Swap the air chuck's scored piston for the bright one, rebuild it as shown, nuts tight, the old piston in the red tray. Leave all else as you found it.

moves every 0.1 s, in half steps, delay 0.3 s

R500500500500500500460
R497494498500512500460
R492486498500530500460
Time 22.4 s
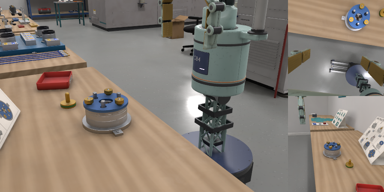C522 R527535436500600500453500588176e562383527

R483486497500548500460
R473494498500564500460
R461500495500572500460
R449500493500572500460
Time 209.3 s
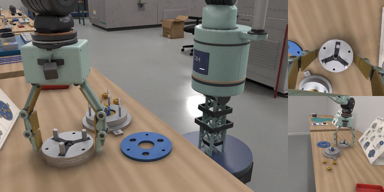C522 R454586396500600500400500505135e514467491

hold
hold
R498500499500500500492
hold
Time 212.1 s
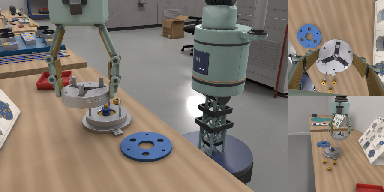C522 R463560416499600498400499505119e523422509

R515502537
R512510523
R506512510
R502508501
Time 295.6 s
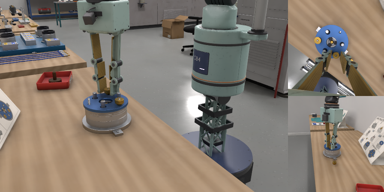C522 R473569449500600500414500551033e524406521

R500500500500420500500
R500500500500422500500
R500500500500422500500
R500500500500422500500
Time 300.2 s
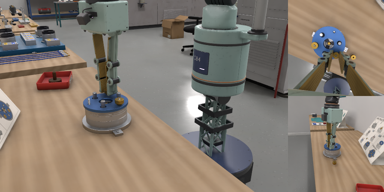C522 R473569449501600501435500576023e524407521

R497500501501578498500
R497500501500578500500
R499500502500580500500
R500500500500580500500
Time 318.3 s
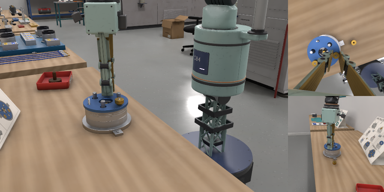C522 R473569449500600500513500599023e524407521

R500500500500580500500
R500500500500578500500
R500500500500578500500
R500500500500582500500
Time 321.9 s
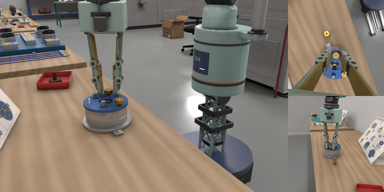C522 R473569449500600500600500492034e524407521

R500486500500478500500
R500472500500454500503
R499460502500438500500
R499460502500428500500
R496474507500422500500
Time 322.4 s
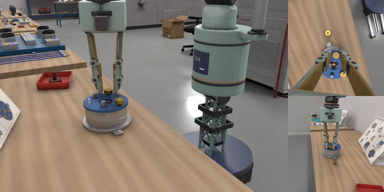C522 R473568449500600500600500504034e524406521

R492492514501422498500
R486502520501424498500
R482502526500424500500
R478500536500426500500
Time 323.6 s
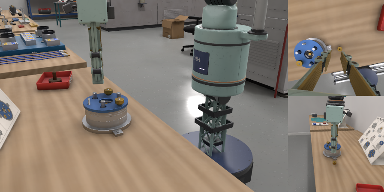C522 R463565464500600499490501599037e519400531

R498528503499422502500
R499514502499438502500
R500506500499468502500
hold
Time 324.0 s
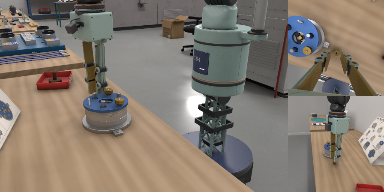C522 R461579468501600500430501572037e514407529

hold
hold
R502516501
R502530501
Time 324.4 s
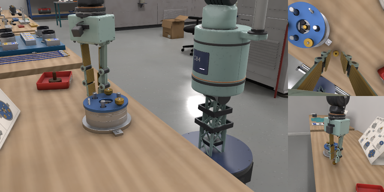C522 R461580468500600500416500554037e513408528

R500532500
R500522500
R500510500500502500500
hold
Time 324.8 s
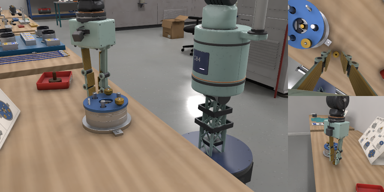C522 R461583469500600500416500555037e512410527

hold
R500500500500500500480
hold
hold
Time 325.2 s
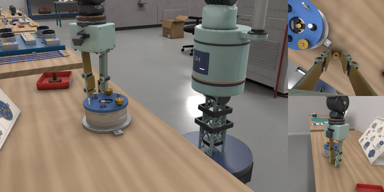C522 R461586469500600500417500556037e511412526

hold
hold
R500500500500500500491
hold
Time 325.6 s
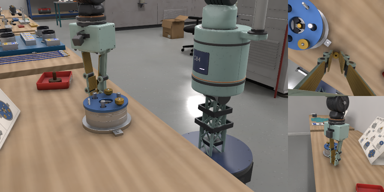C522 R461586469500600500417500556024e511412526

hold
R500486500500478500500
R500468500500454500500
R500440493500436500500
R501418482501424498500
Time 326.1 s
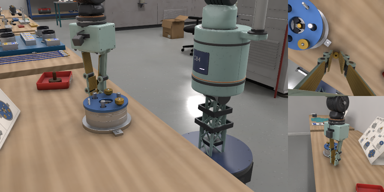C522 R461586469500600500417500556023e511412526

R502406469503420499500
R501412456503420499500
R500438442501420498500
R501466433501420498500
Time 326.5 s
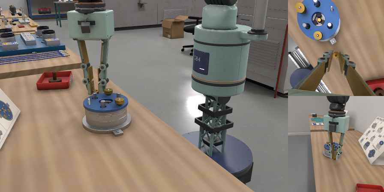C522 R461577467500600499402500520023e515405529

R499490427500420500500
R502500427497420501500
R502502427497420501500
R502502431497420501500
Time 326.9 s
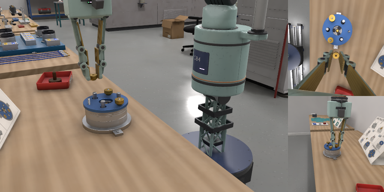C522 R461560455501600501412501452023e520404527

R501502440497420501500
R499504451496420500500
R500506465496420500500
R500512477498420499500
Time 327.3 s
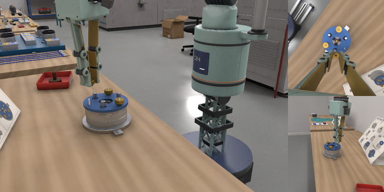C522 R461559440500600502456502410023e520412519

R502516489498426499500
R500516496497436501500
R500508500497462501500
R500502500
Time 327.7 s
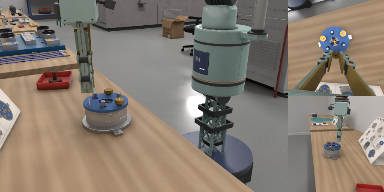C522 R461561432500600501517501401023e520418514

hold
hold
hold
R500504500
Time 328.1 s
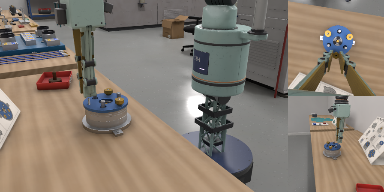C522 R461563431500600500546500411023e520418513

R500508500
R500512500
R502510501
R500510500
R500510500
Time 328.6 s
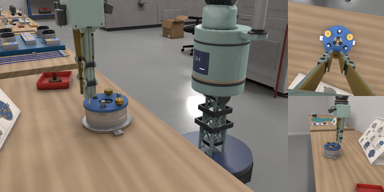C522 R461564431500600500546500411023e520419513

R500510500
R500510500
R500510500
R500510500
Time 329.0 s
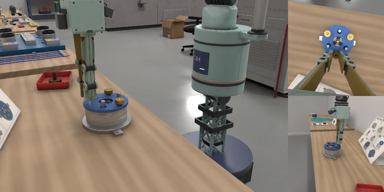C522 R461566431500600500546500411023e519420513

hold
R500504500
hold
hold
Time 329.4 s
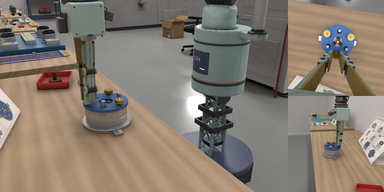C522 R461568431500600500546500411023e519421512

R500504500500532500500
R500504500500566500500
R500504500500580500500
R500504500500580500500
R500504500500580500500
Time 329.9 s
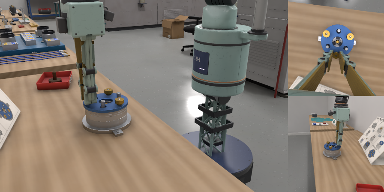C522 R461568431500600500543500410023e519421512

R500504500500580500500
R500504500500580500500
R500504500500580500500
R500504500500580500500
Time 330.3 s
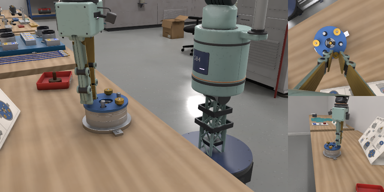C522 R461568431500600500485500401023e519421512

R500504500500578500500
R500504500500580500500
R500504500500580500500
R500504500500580500500
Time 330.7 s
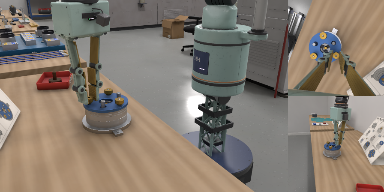C522 R461568431500600500426500433023e519421512

R500504500500580500500
R500504500500580500500
R500504500500580500500
R500504500500580500500
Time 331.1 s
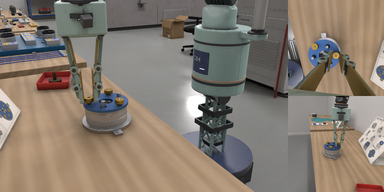C522 R461568431500600500402500480023e519421512

R500504500502580501500
R500504500502580501500
R500504500500580500500
R500504500500580500500
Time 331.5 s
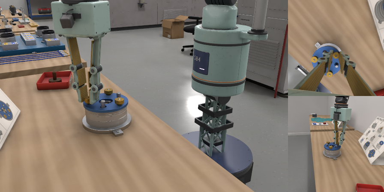C522 R461568431500600500408500539023e519420512

R500504500500580500500
R500504500500578500500
R500504500500580500500
R500504500500580500500
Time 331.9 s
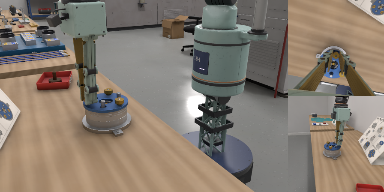C522 R461568431500600500454500589023e519421512

R500504500500580500500
R500504500500580500500
R500504500500580500500
R500504500500580500500
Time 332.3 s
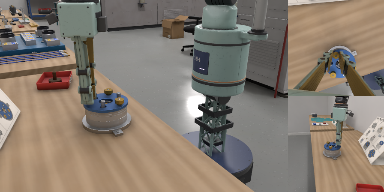C522 R461568431500600500505500600023e519421512

R500504500500580500500
R500504500500580500500
R500504500500580500500
R500504500500580500500
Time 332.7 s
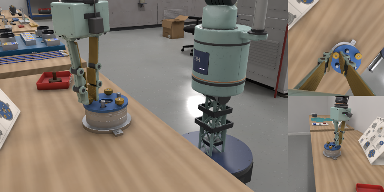C522 R461568431500600500567500574023e519421512

R500504500500580500500
R500504500500576500510
R500504500500548500509
R500504500500518500500
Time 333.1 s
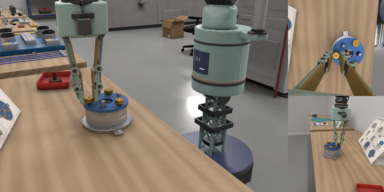C522 R461568431500600500596500529023e519421512

hold
R500498500500496500500
R500498500500468500500
R500498500500438500500
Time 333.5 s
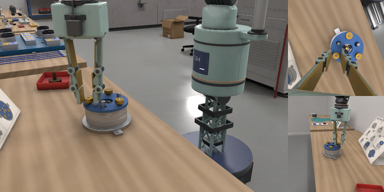C522 R461569431500600500599500485032e519421512

R500498500500424500500
R500500500500422500500
R500500500500420500500
R500500500500420500500
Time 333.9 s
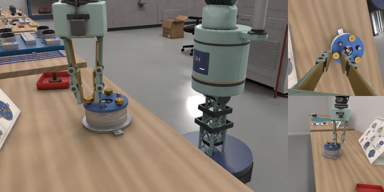C522 R461569431500600500600500502032e519421512

R500500500500422500500
R500500500500422500500
R500500500500422500500
R500500500500422500500
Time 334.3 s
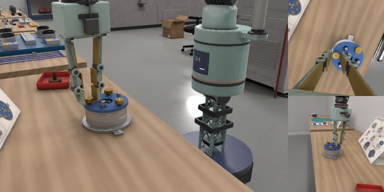C522 R461569431500600500581500559032e519421512

R500500500500422500500
R500500500500422500500
R500500500500422500500
R500500500500422500500
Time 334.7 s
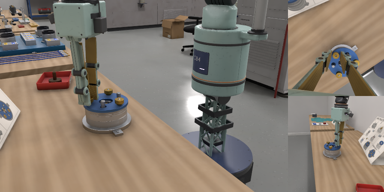C522 R461569431500600500526500597032e519421512

R500500500500422500500
R500500500500420500500
R500500500500422500500
R500500500500422500500
